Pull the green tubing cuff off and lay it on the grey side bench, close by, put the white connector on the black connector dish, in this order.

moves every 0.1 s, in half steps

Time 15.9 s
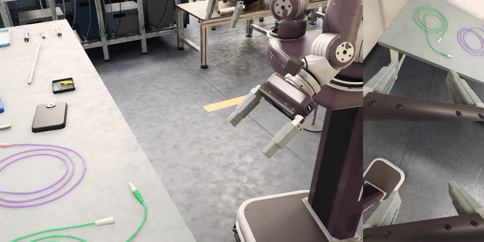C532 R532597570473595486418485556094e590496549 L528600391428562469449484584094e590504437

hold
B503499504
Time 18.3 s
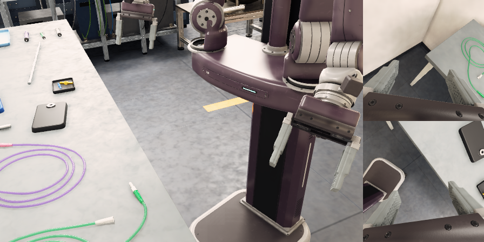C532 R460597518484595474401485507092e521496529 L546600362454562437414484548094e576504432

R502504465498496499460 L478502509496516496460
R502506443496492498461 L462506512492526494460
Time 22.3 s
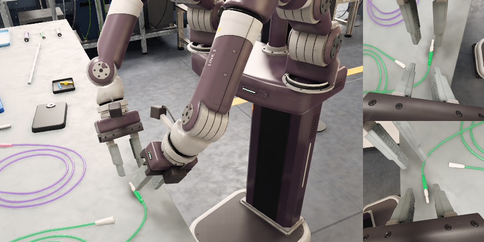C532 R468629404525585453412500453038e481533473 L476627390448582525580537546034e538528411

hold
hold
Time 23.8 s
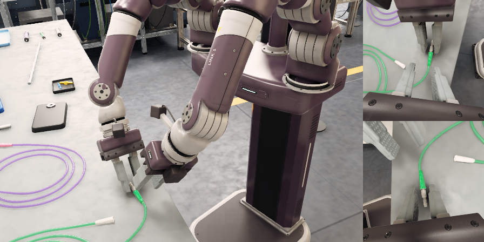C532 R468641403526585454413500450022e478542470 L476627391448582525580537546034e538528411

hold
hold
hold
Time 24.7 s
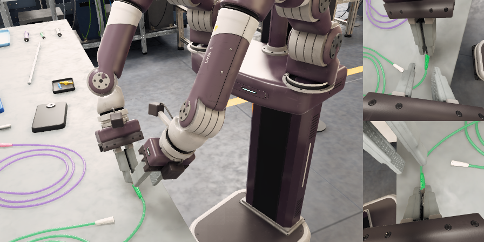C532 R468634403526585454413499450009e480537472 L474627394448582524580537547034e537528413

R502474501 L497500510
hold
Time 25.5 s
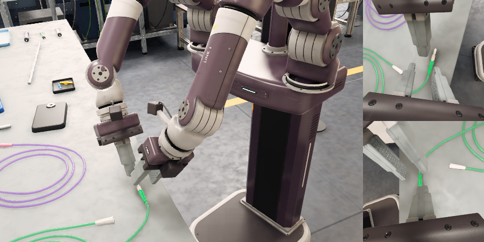C532 R468631403526585454413500450000e480535472 L474628395448582524580537548034e536527413

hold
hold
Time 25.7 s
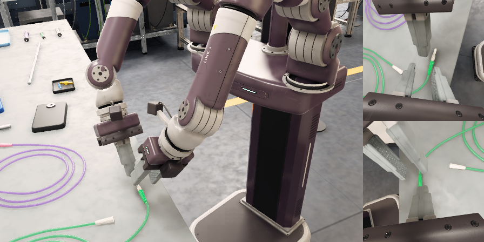C532 R468631403526585454413500450000e480535472 L474628395448582524580537548034e536527413

hold
R505498503500504500526 L504498502500504500500
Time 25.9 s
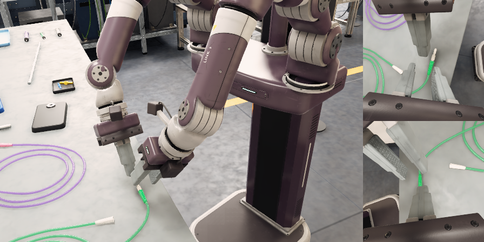C532 R468631403526585454413500450000e480535472 L474628395448582524580537548034e536527413

R510502503500508500500 L506498501500506500500
R512512504500512500500 L509498500500510500500
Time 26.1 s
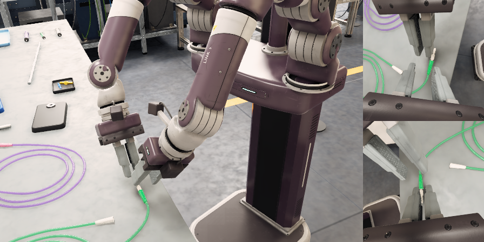C532 R469631403525585454412500453026e481535472 L474628395448582525581537546034e536528413

R512522504500512500500 L511498501499512502500
R512530504498510499500 L510498503499512502500
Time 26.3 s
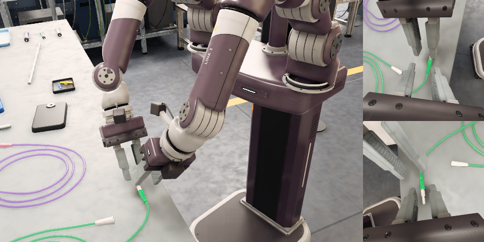C532 R470633403523585452410500457026e482535472 L475628395449582527583537542034e537528412

R510534503498506499500 L505498503500508500500
R504532502500504500500
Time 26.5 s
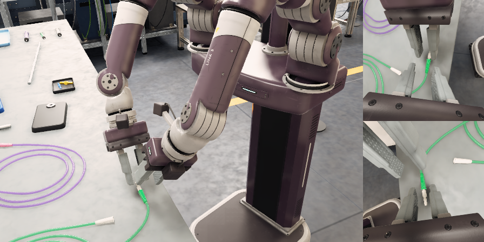C532 R471637403522585451409500459026e482537471 L476628395450581529584538540034e537528411

R501526503
R501516503
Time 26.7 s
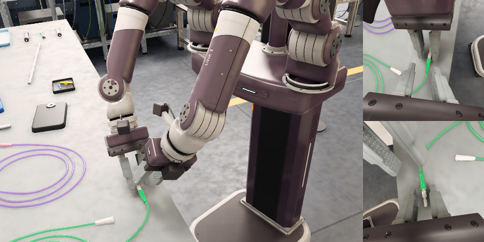C532 R471640403522585452409500460026e481539470 L476628395450582529584537539034e537528411

R501506503
R501502503
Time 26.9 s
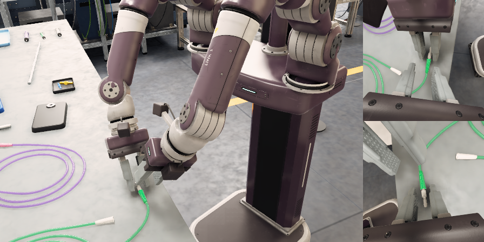C532 R471641403522585452409500460026e481540470 L476628395450582529584537539034e537528411

hold
hold
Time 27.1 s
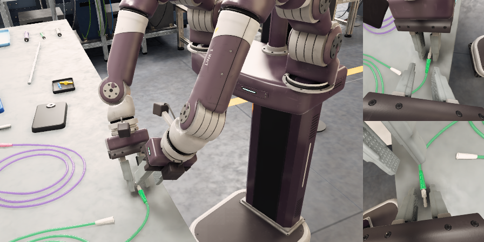C532 R471642403521585452409500460026e481540470 L476628395450582529584537539034e537528411

R502498501500500500474
hold
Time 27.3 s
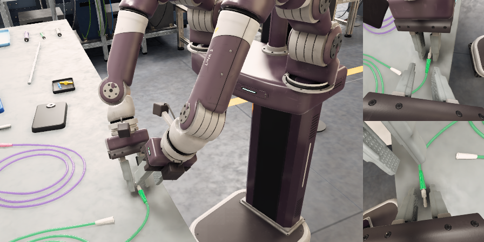C532 R471642403521585452408500460026e481540470 L476628395450582529584537539034e537528411

hold
hold
hold
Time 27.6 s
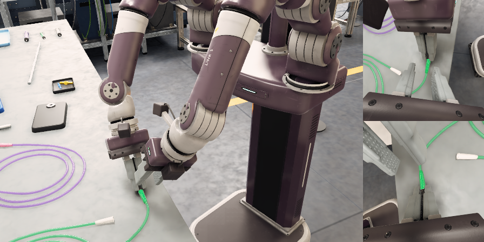C532 R471642403522585452409500460008e481540470 L476628395450582529584537539034e537528411

R501492503
R501486503
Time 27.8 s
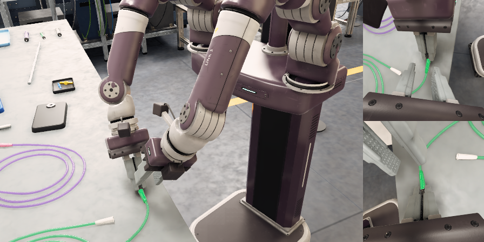C532 R471641403522585452408500460008e481540470 L476628395450582529584537539034e537528411

R501476503
R501466503
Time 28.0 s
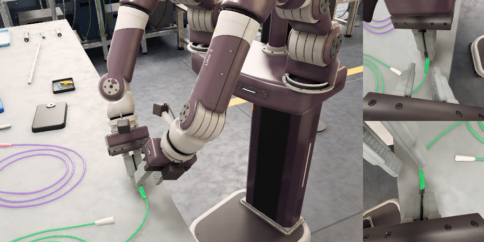C532 R471639403521585452409500460008e482538470 L476628395450582529584537539034e537528411

R501460503
R501462503
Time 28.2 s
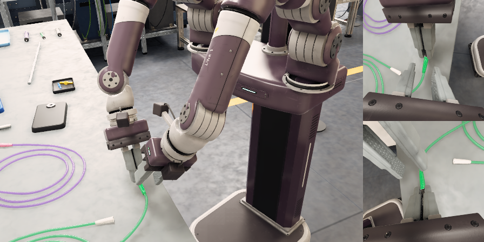C532 R471634403521585452408500460008e482535472 L476628395450581529584537539034e537528411

R501472503
R501480503
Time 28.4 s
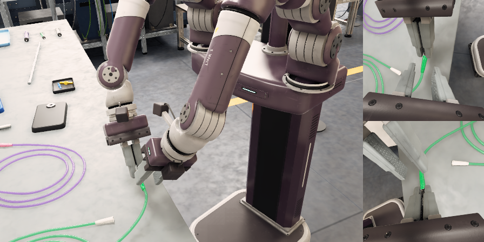C532 R471632403521585452408500460008e483533472 L476628395450581529584537539034e537528411

hold
hold
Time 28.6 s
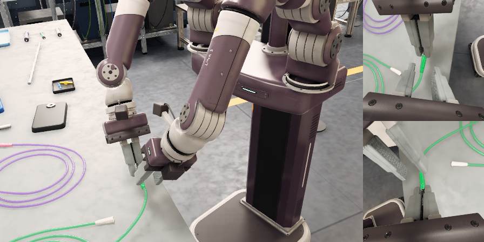C532 R471631403522585452409500460008e483533473 L476628395450582529584537539034e537528411

hold
L495508506500500500490
L486518511500502500500
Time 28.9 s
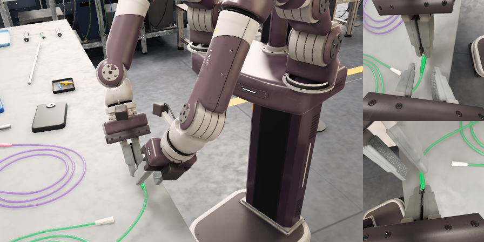C532 R471631403522585452409500460008e483533473 L476628395450581529584537539033e536529411

L485524512
L488520510
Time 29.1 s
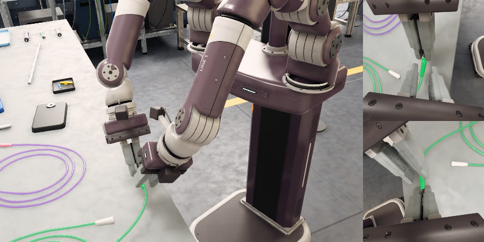C532 R471631403521585452408500460008e483533473 L474631396450582530584537539024e535531411

L492514507
L496506504
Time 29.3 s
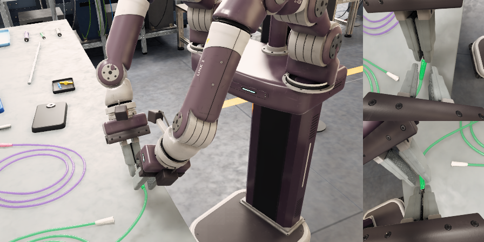C532 R471631403522585452409500460008e483533473 L473633397450582530584537539024e533532411

hold
L501500503
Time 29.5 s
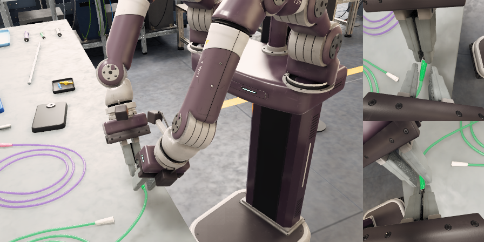C532 R471631403522585452409500460008e483533473 L472633397450581530584537539024e533533411

hold
L502498501500502500476
L502498501
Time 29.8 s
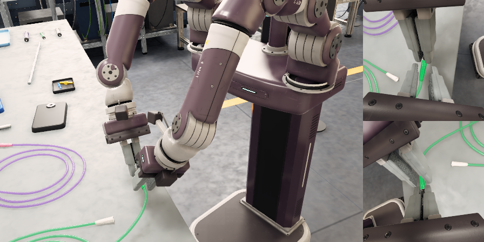C532 R471631403522585452409500460008e483533473 L472633397450581530585537538020e533533411

hold
hold
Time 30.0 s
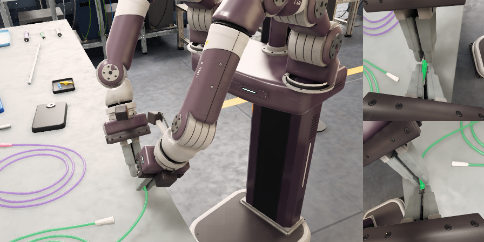C532 R471631403522585452409501459008e483533473 L472633397450581530585537538009e533533411

R499496502
R498496504 L502498501
R496496507 L504498497
R495496511 L504500496
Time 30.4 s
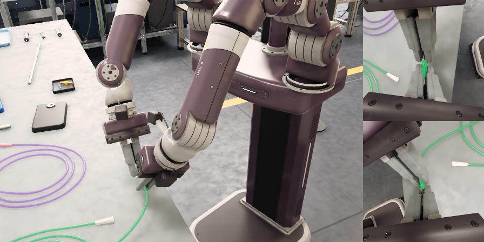C532 R471631403522585452409500459008e483533473 L472633397450581531585537538009e533533410

R494498517 L506500492
R492496521 L508500488
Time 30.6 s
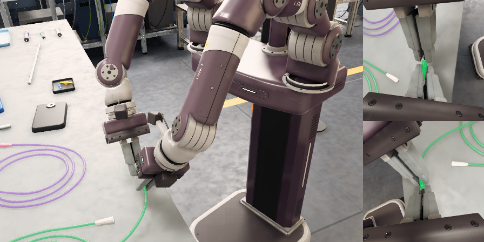C532 R471631404522584451409500459008e483532473 L472633397450581532585537538010e533534410

R490496524 L510498485
R489498526 L511498483
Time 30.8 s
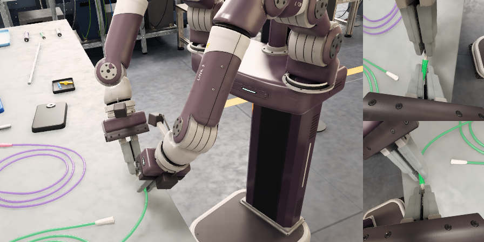C532 R470631406522584451409500460008e482532474 L473634395450581531585537538009e534534410

R492498521 L505496489
R496498516 L504498493
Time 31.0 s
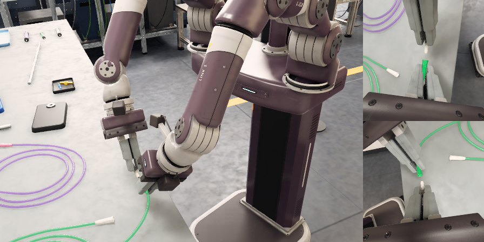C532 R469631408521585452408500460008e482531475 L474634394451581530585537538009e534534409

R499498511
hold
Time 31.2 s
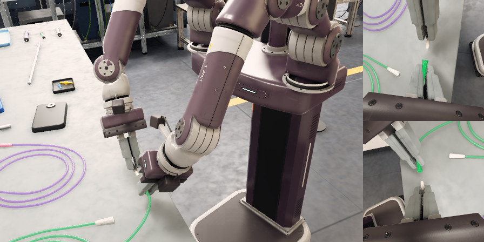C532 R468631409521585452408500460008e482531476 L474634393451581530585537538009e534534409

L502498501
hold
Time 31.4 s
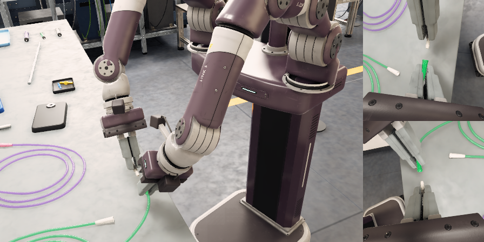C532 R468631409522585452409500460008e482531476 L474634393451582530585537538009e534534409

hold
hold
hold
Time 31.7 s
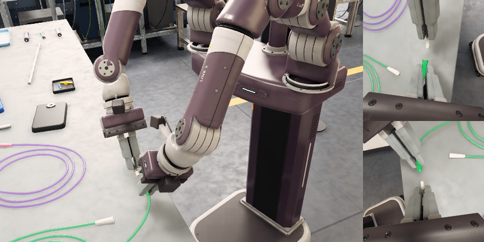C532 R468631409522585452409500460008e482531476 L474634393451581530585537538009e534534409

hold
hold
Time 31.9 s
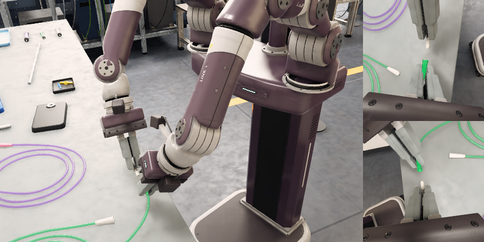C532 R468631409522585452409500460008e482531476 L474634393451581530585537538009e534534409

hold
hold
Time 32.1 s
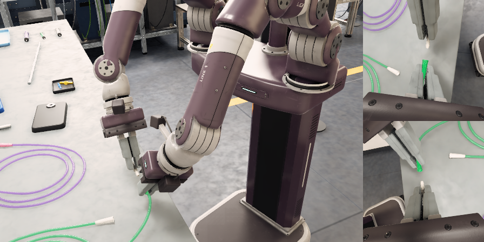C532 R468631409522585452409500460008e482531476 L474634393451581530585537538009e534534409

hold
hold
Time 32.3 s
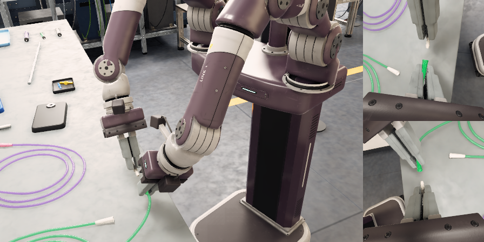C532 R468631409522585452409500460008e482531476 L474634393451581530585537538009e534534409

hold
hold
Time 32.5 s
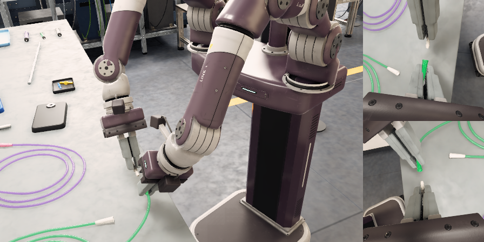C532 R468631409522585452409500460008e482531476 L474634393451581530585537538009e534534409

hold
hold
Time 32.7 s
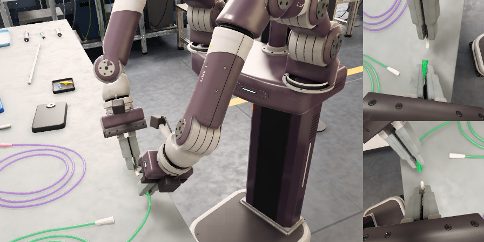C532 R468631409522585452409500460008e482531476 L474634393451581530585537538009e534534409

hold
hold
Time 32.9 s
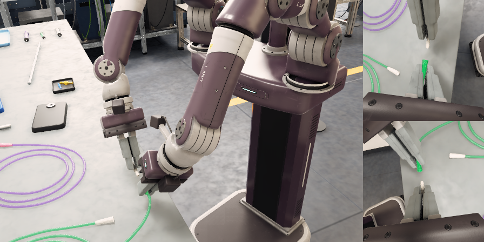C532 R468631409522585452409500460008e482531476 L474634393451581530585537538009e534534409

hold
hold
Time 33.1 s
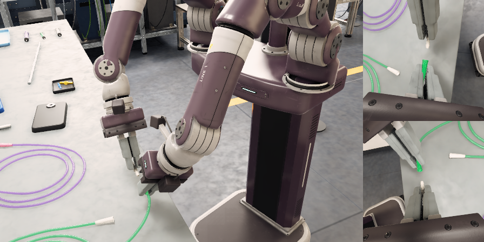C532 R468631409522585452409500460008e482531476 L474634393451581530585537538009e534534409

hold
hold
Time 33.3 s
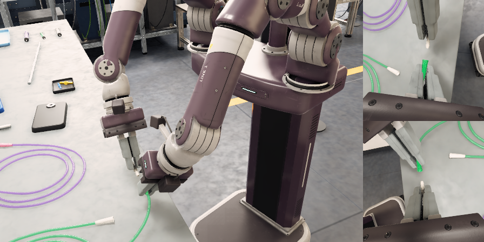C532 R468631409522585452409500460008e482531476 L474634393451581530585537538009e534534409

hold
hold
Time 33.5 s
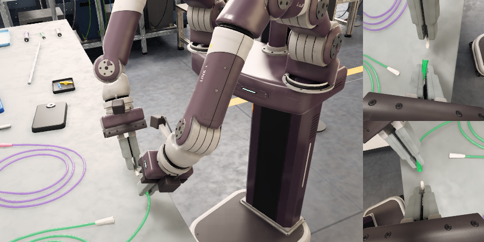C532 R468631409522585452409500460008e482531476 L474634393451581530585537538009e534534409

hold
hold
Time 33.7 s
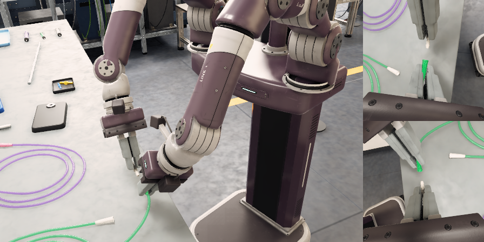C532 R468631409522585452409500460008e482531476 L474634393451581530585537538009e534534409

hold
hold
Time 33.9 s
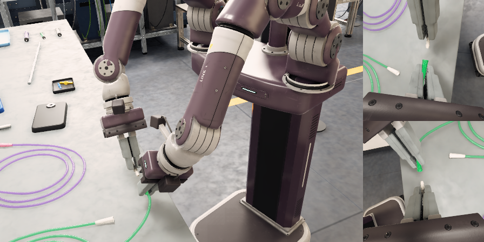C532 R468631409522585452409500460008e482531476 L474634393451581530585537538009e534534409

hold
hold
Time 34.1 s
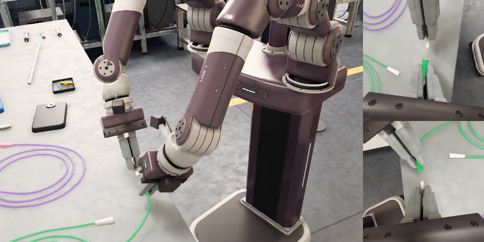C532 R468631409522585452409500460008e482531476 L474634393451581530585537538009e534534409

hold
hold
hold
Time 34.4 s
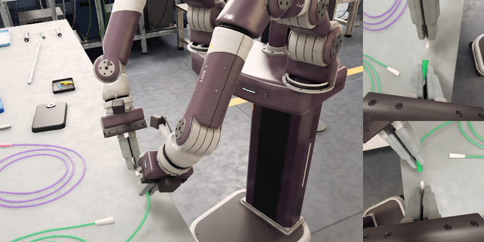C532 R468631409522585452409500460008e482531476 L474634393451581530585537538009e534534409

hold
hold
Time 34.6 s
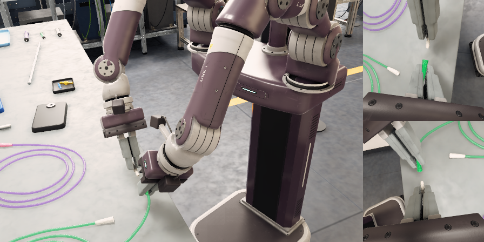C532 R468631409522585452409500460008e482531476 L474634393451581530585537538009e534534409

hold
hold
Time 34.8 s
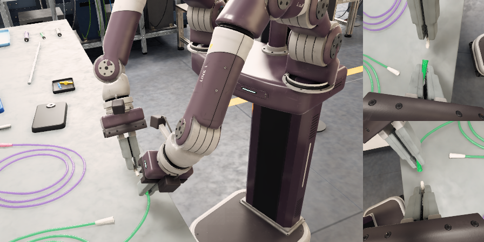C532 R468631409522585452409500460008e482531476 L474634393451581530585537538009e534534409

hold
hold
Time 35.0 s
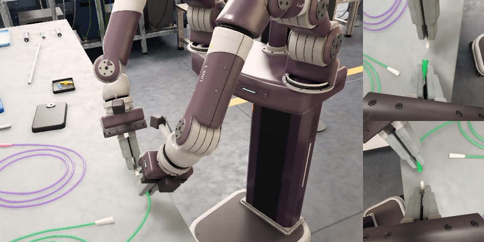C532 R468631409522585452409500460008e482531476 L474634393451581530585537538009e534534409

hold
hold
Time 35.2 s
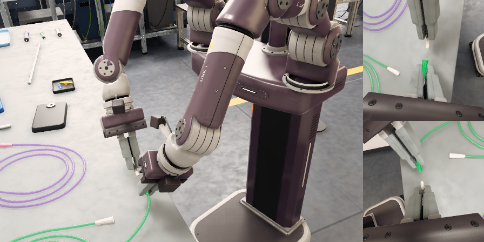C532 R468631409522585452409500460008e482531476 L474634393451581530585537538009e534534409

hold
hold
